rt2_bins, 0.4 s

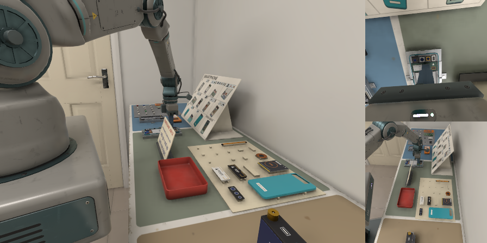R 530 430 33, 1 1 -100, -25 -97 -1, 0. Base. Camera 148 -350 323, 48 83 -29, 87 -49 1

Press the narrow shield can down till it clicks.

0 128 127 129 128 128 128 255 128 128 128
